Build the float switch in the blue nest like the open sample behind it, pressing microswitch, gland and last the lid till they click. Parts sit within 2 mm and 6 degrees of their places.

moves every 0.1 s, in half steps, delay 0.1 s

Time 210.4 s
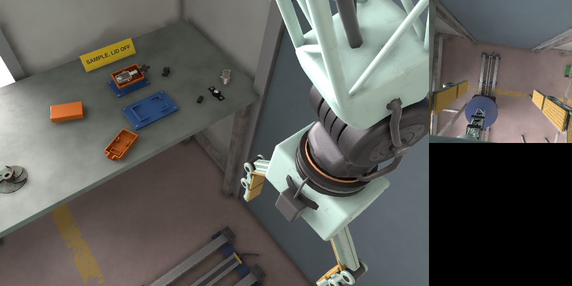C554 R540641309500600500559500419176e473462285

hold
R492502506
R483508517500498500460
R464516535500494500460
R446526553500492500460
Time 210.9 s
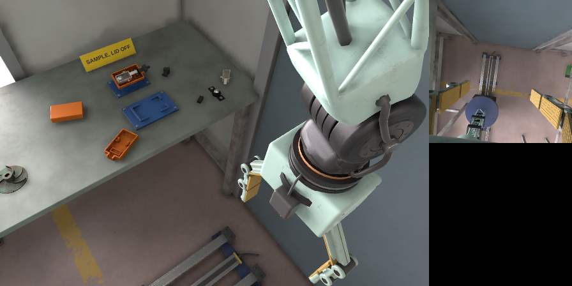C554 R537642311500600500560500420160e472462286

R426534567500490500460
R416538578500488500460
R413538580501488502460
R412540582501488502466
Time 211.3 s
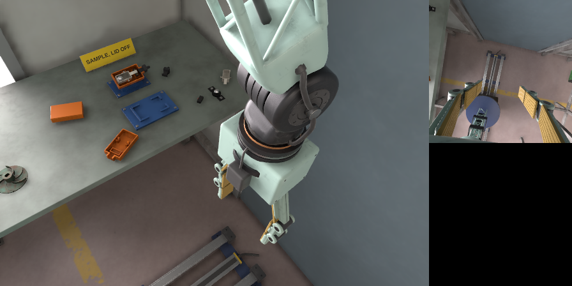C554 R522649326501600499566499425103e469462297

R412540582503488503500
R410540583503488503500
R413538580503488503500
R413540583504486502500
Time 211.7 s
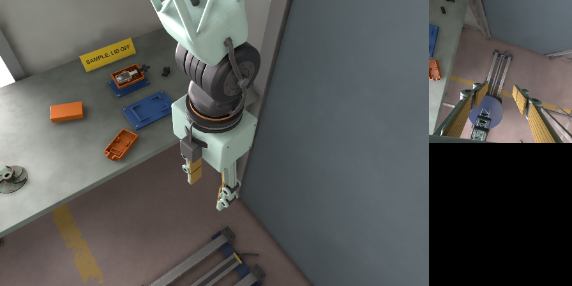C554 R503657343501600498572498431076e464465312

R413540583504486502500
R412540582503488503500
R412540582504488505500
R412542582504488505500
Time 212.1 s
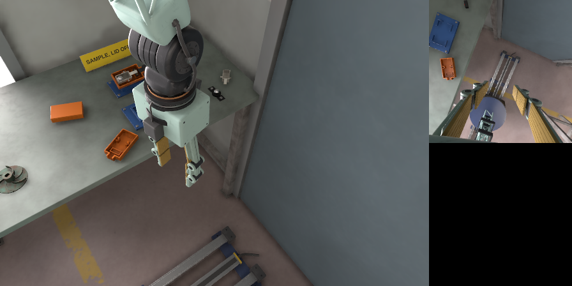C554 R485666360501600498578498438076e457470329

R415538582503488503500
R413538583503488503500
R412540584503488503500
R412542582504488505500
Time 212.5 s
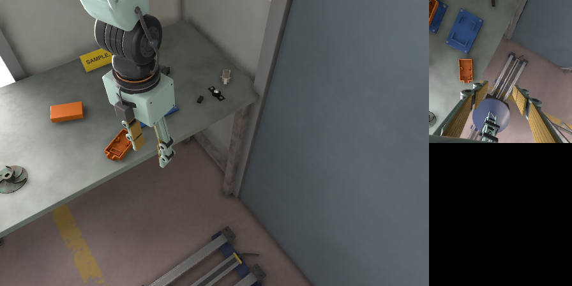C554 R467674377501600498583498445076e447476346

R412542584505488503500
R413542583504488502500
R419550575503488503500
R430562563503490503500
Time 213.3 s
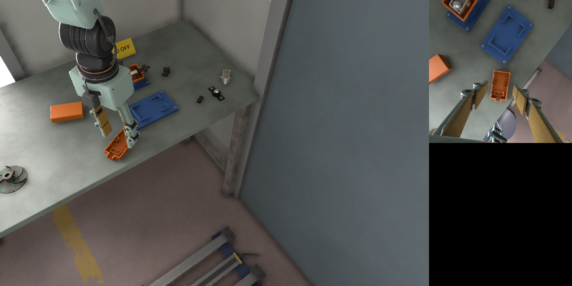C554 R441694402501600499590499456076e429495375

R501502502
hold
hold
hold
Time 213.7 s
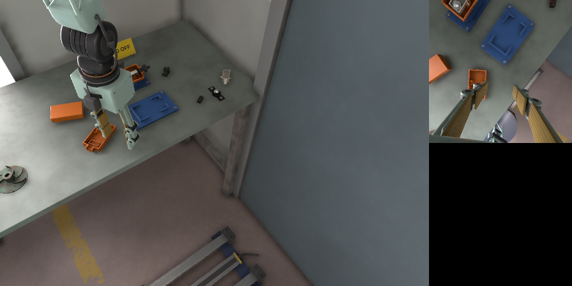C554 R441695402500600500590500456076e431496375

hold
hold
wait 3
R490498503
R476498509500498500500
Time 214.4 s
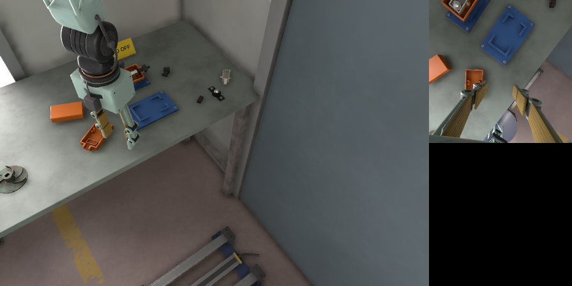C554 R441695402500600500590500456076e431496375

R454494520500494500500
R437494527500490500500
R425496532499490498500
R429502531500490500500
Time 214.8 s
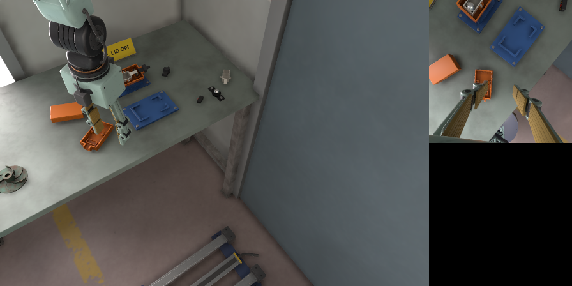C554 R432694406500600500592500460076e423495377

R450508521
R475514511
R491510505
hold
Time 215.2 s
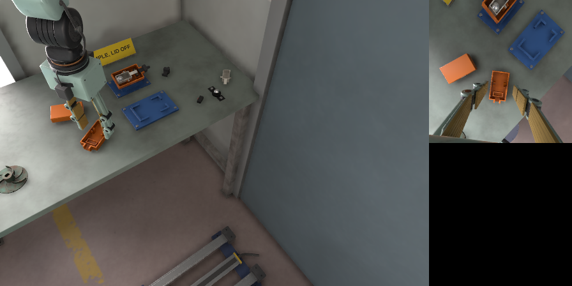C554 R422695410501600500593499464076e414497381

hold
hold
R500502500
hold
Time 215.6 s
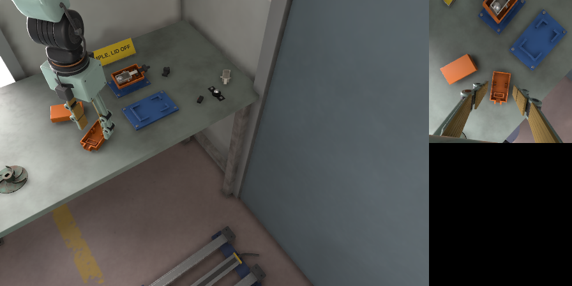C554 R421696410500600500593500464076e414497381

hold
hold
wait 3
R500514500
R501528502
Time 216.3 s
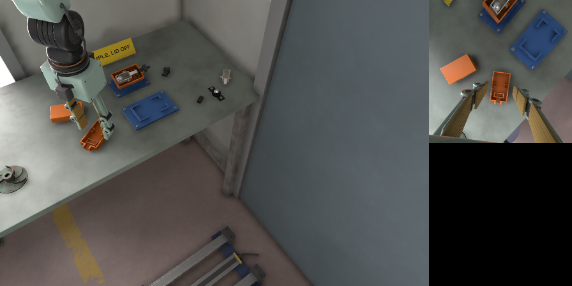C554 R421696410500600500593500464076e414497381

R501534502
R500528500
R500516500500498500500
R500506500
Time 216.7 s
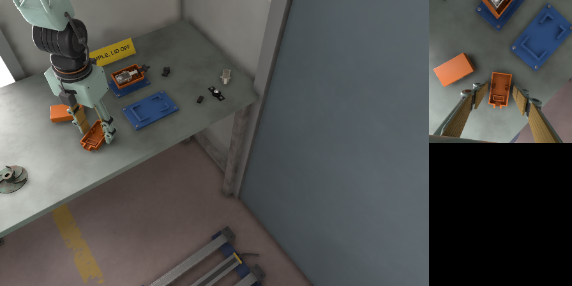C554 R421702410500600500593500464076e415502385

hold
R499500498500500500474
hold
R500500500
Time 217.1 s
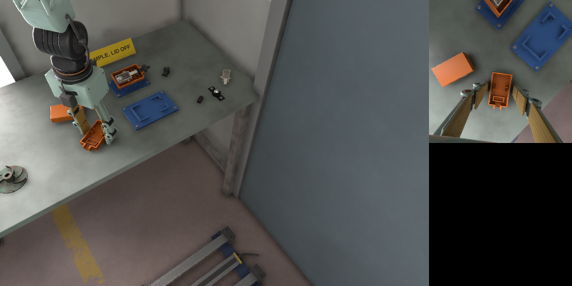C554 R421702410500600500594500465076e415503385

hold
hold
hold
hold
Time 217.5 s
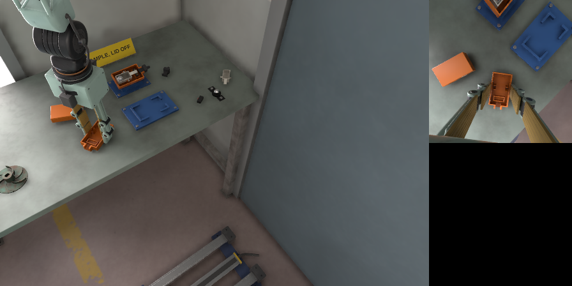C554 R421702410500600500594500465055e415503385

R500502500500500500493
R500502500500500500504
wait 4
R500486500
R501472502500498500500
R512456508500486500500
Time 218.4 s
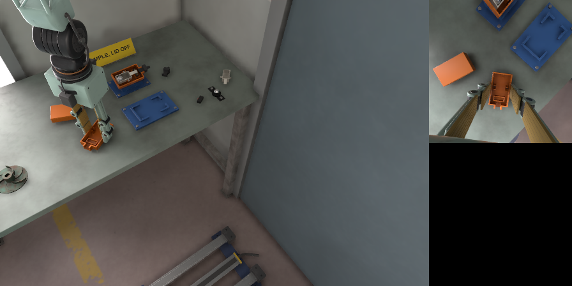C554 R421701410500600500594500465055e415502384

R523454518500470500500
R528464521498452501500
R531480524498440501500
R532490526500434500500
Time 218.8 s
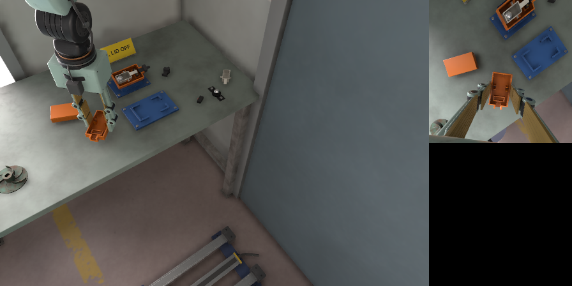C554 R426692414499600500600501490055e417495379

R532494526502434499500
R532496526502434499500
R533498524502432499500
R533500524502432499500
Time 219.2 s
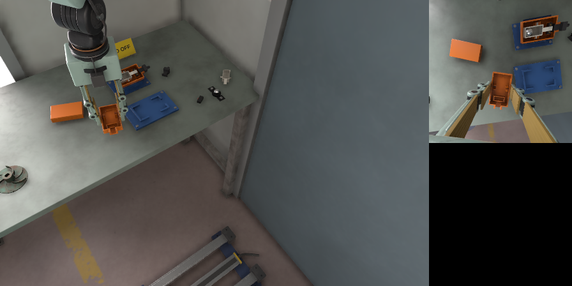C554 R432691419499600499592501538055e421496379

R533500524502434499500
R533500527502434499500
R533500524502432499500
R533500527502432499500
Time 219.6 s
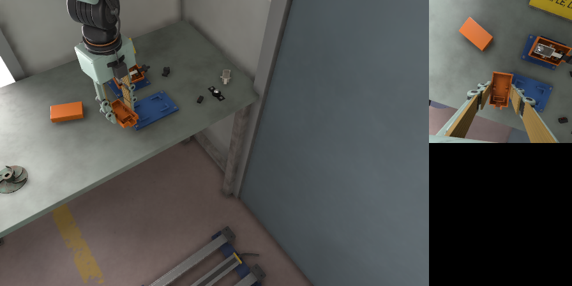C554 R440691424499600499563501578055e425498379

R532502526502432499500
R532500526502434499500
R533500524502434499500
R535500526502434499500
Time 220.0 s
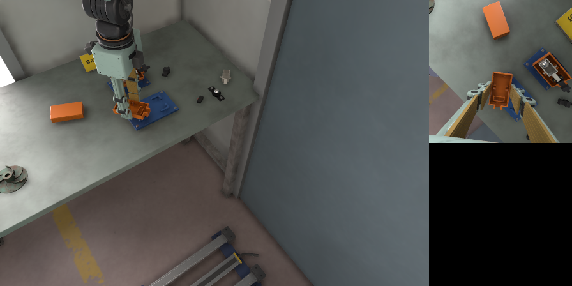C554 R446691430500600499518501598055e428501380

R533502527502432499500
R532506526500432500500
R531508524502434499500
R531512521502438499500
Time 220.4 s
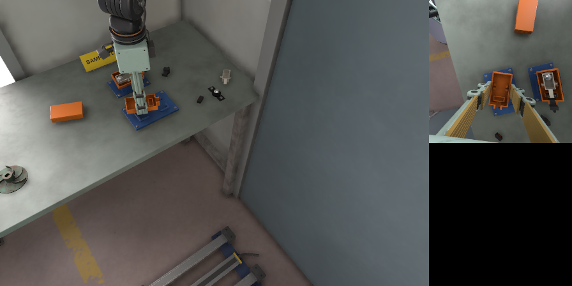C554 R452692434500600499475501597055e432504381

R527516519503446500500
R520526515503468500500
R511530509502488499500
R504518505
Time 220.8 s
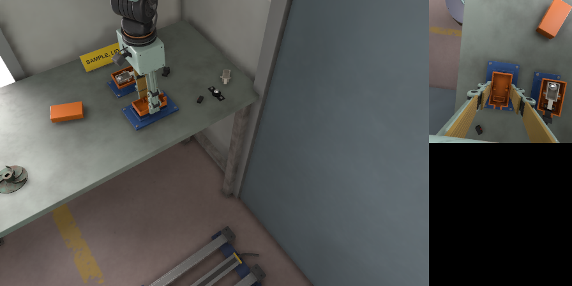C554 R458696439499600499441500581055e436509383

hold
hold
hold
hold
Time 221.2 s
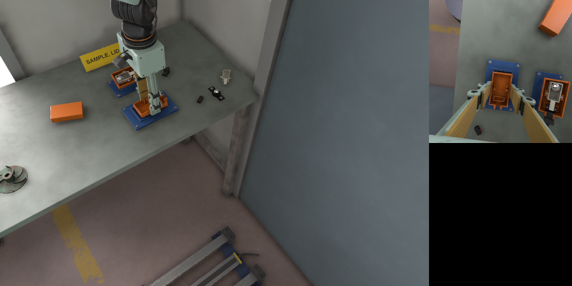C554 R459698439500600500441500581055e436511384

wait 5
R499502498
R499502498498500501500
R497502500
R497502500
R499506498
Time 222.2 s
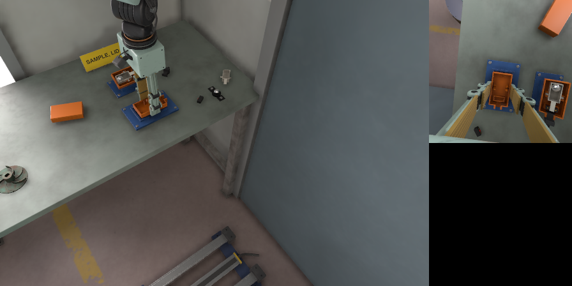C554 R458698439500600499441501581055e436511384

R500508500
R500510500
R500510500
hold
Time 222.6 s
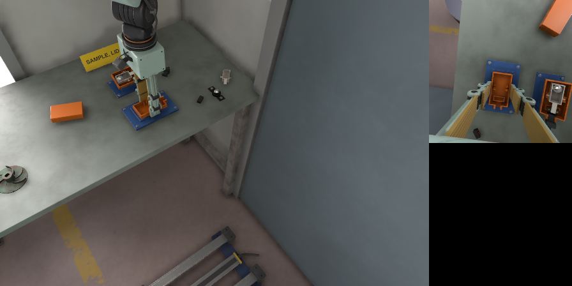C554 R458700439500600499441501581055e437513385

hold
R500502500498500501511
hold
hold
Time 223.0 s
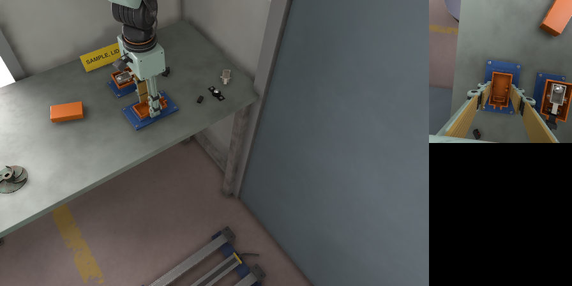C554 R458700439500600499441500581055e437513385

hold
hold
hold
R500488500
R503470503500502497490
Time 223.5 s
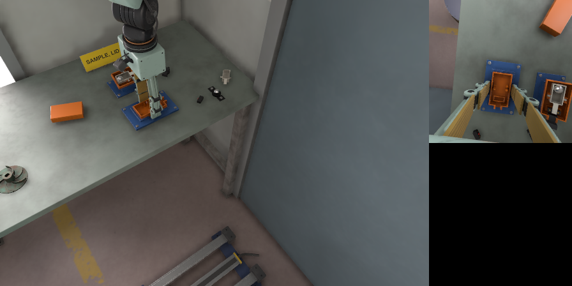C554 R458700439499600499441500581066e437513385

R518454509505510491478
R532450513508520485500
R537464513509524482500
R530484511509522482500
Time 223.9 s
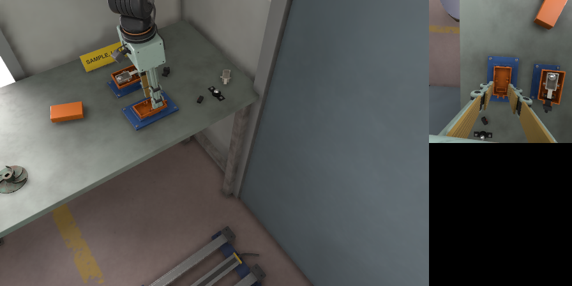C554 R463691440506600503449500586044e435506382

R526496512507522481500
R525494511507522481500
R526494512507522481500
R527498511506520479500
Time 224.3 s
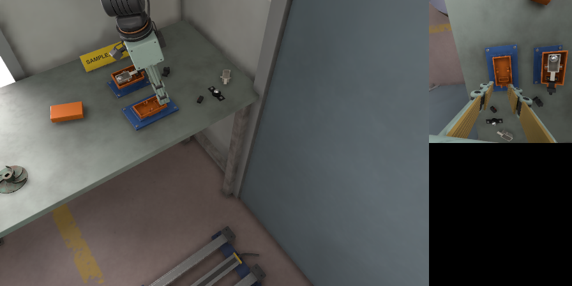C554 R468689443519598507463501593044e432504381

R529498512506520479500
R527498514505522478500
R529498512505522478500
R533500514504526473500
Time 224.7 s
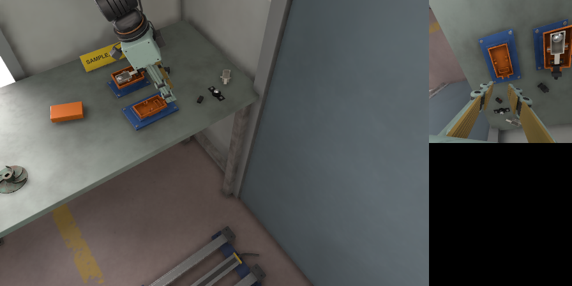C554 R474689445533594507478500598044e428506384

R545500517503536466500
R556502523502544459500
R563504525497548453500
R562506524495548450500
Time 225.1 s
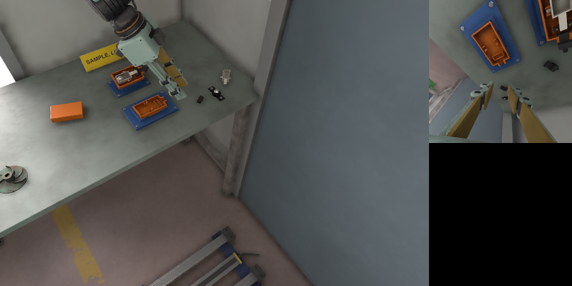C554 R484689449553585497505501600044e423514391

R555512522491544452500
R545516517491538458500
R532524510493524472500
R518530506
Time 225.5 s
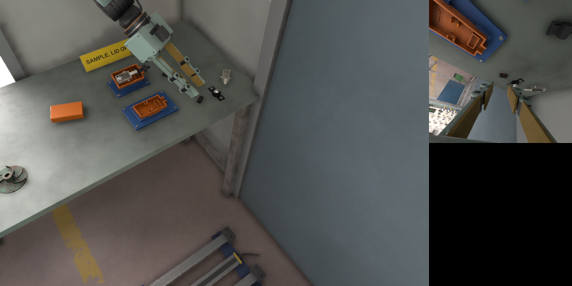C554 R495691453569567473536501593044e420539403

R508520501
hold
hold
R500500500502498499500
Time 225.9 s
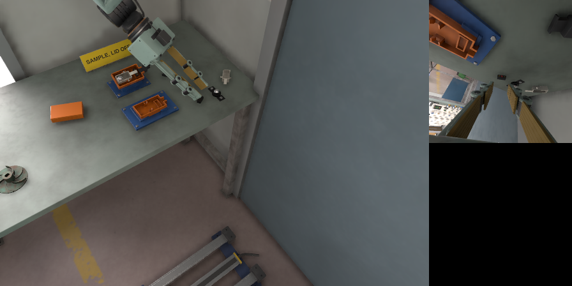C554 R496695453571564471537501593044e420548406

R500502500
hold
hold
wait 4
R502508499
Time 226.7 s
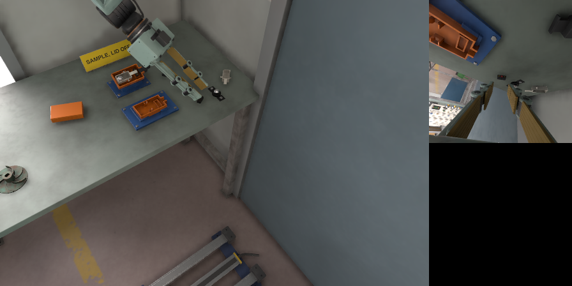C554 R496695453571564472536500593044e420547406

R504518499
R504528499
R502532499
R500526500
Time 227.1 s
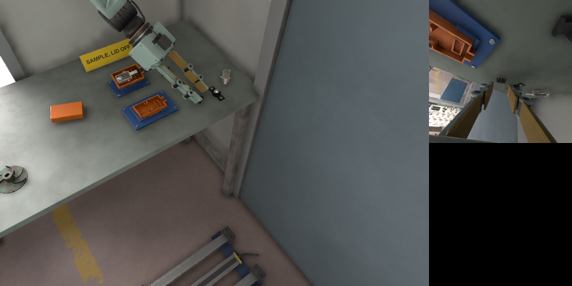C554 R497699453571564472537500593044e420550407

R500516500
hold
hold
hold
R502504499500500500490
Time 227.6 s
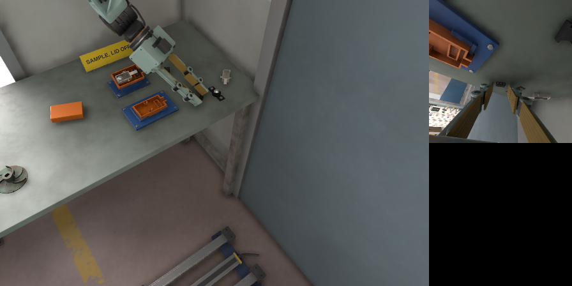C554 R497701453572564472537500593044e420553408

R500504500500500500490
R500504500498498501490
hold
R500504497501500502489
hold
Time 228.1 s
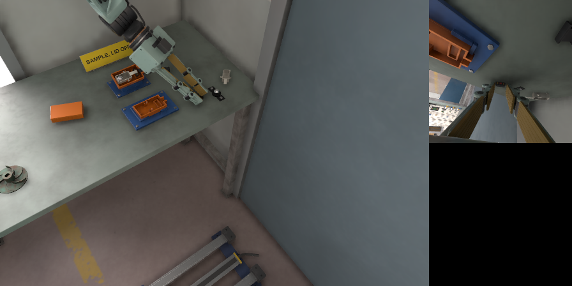C554 R497701453572564472536500593034e420553408

hold
R500504500498500501500
hold
R500504500500500500495
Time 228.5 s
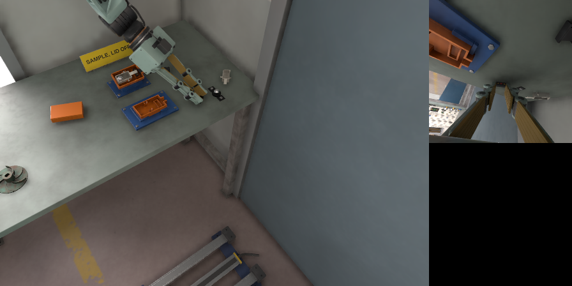C554 R497701453572564472536500593027e420553408

R500504500500500500500
hold
hold
R503496497500502503500
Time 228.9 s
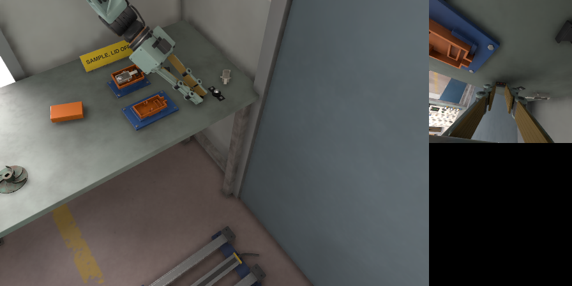C554 R497701453572564472536500593027e420553408

R503486495502504506500
R505484493508514519500
R505490491514526530500
R508498491519534539500
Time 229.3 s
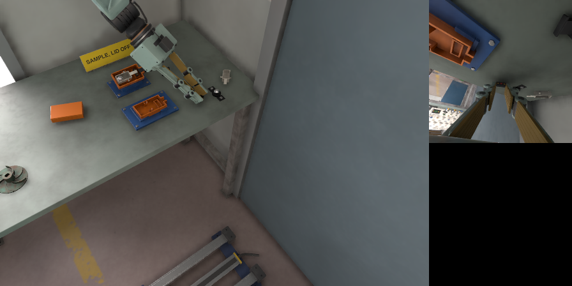C554 R497699452568568471540500592027e423549406

R508500491523536540500
R506498492527534542500
R506498492532534541500
R508500494533536540500
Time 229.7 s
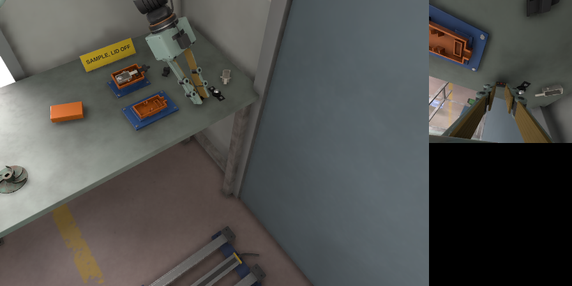C554 R498699450541586469561500579027e437541399

R508498494536536537500
R509500492537536535500
R508496491540536532500
R509498492540534529500
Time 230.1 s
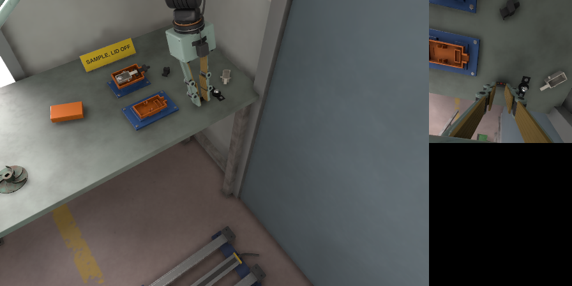C554 R500700449516597482577499564027e452531389

R509498492539532525500
R508498494535528520500
R508500494530524517500
R506500495526520512500
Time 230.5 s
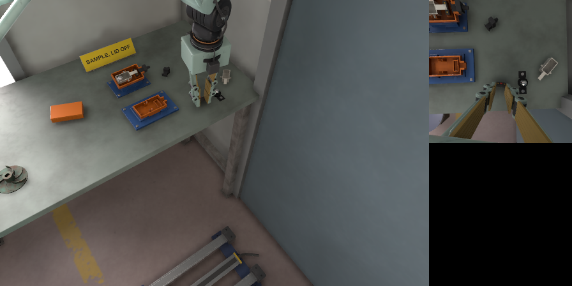C554 R501699447496599510591499542027e464523377

R507502496525520511500
R506504495522518508500
R508508494519514507500
R505512496511508504500
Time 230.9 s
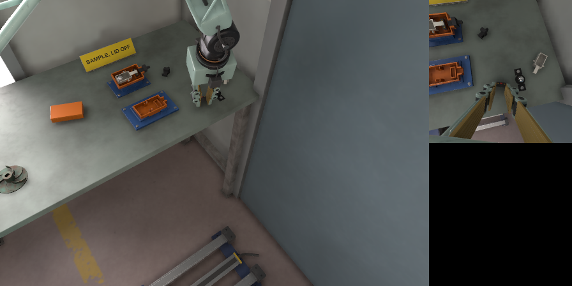C554 R502700446492596527596500529027e470520371

R503512497
R500510500
R500506500500500500515
hold
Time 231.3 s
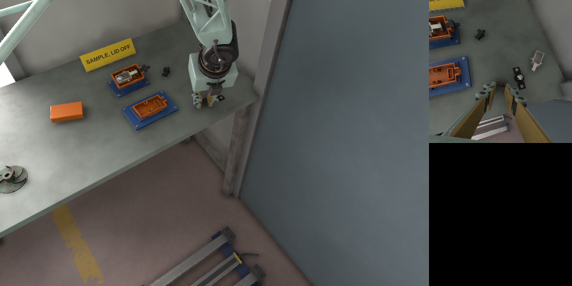C554 R503701446492594532597500525027e473521370

hold
hold
hold
R498502501496500498500
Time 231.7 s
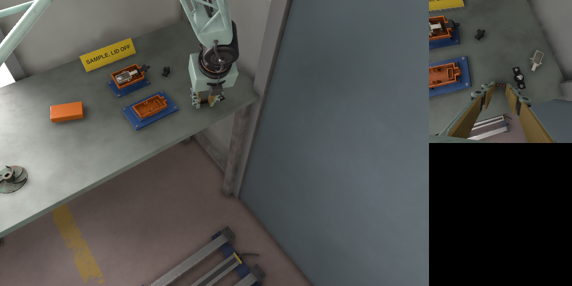C554 R503701446492594533597500525040e473521370

R497500503492500499500
R495498507486500499500
R498498510482500494500
R498496510479500494500
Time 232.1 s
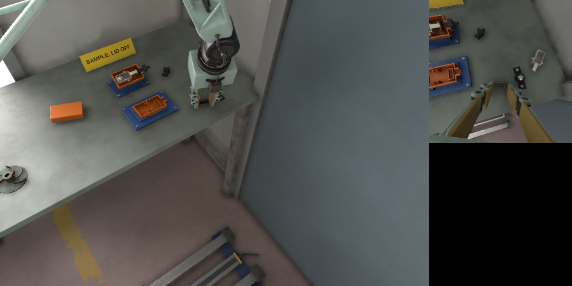C554 R503701446492596528597501525042e471521371

R496496511476500494500
R499496511472500492500
R497496513471500490500
R499496508477500491500
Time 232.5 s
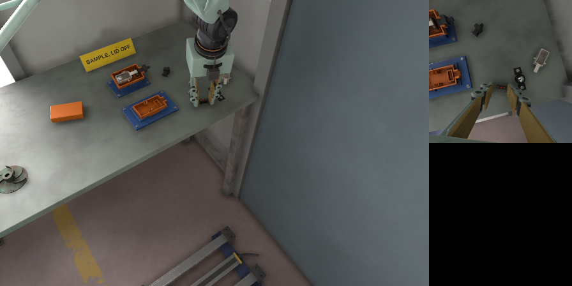C554 R502700448495599512597502525042e465524377

R501498504485500492500
R500498503493500495500
hold
hold
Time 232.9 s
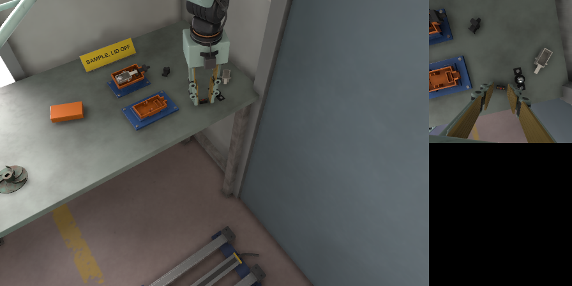C554 R502700450500600500597500525042e461528382

hold
hold
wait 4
R501504502
R503508503
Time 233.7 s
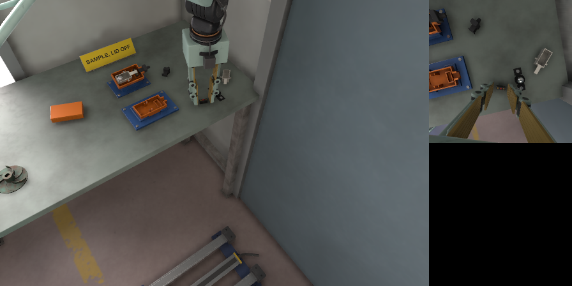C554 R502700450500600500597500525042e461528382

hold
hold
hold
R500500500500500500481
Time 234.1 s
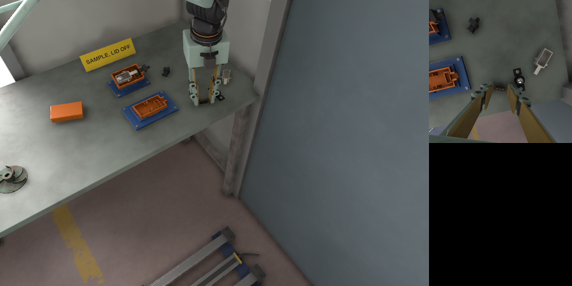C554 R502701450500600500597500525042e461529382

hold
hold
hold
hold
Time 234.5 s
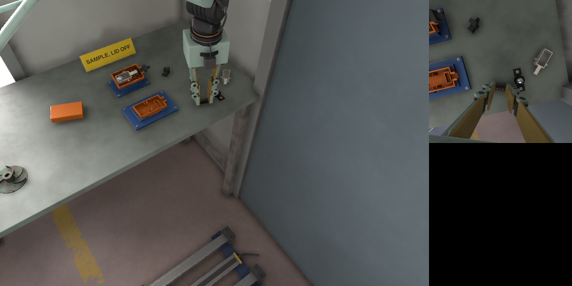C554 R502701450500600500597500525027e461529382

hold
hold
R500502500500500500495
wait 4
R499488498
R496474498500502500500
R485456497500512500500
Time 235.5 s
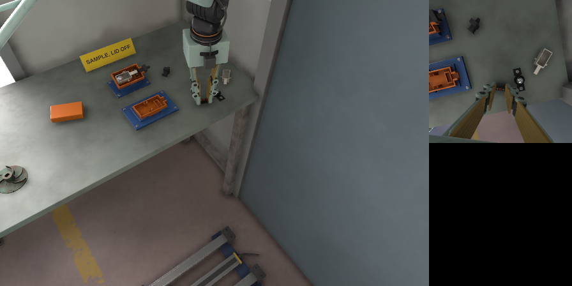C554 R502699450500600500597500525027e461528382

R468450496500524500500
R451460491498540501500
R440476490498554501500
R436490489497562503500
